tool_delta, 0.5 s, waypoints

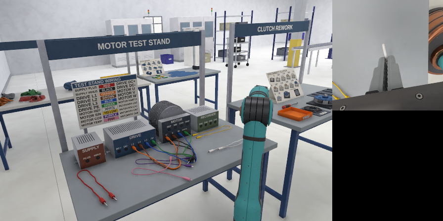R 530 619 1361, -19 98 -10, 47 0 -88, 3. Base. Camera 735, -2 33 94, 100 5 0

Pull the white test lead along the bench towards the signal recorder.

R548499565500500500501
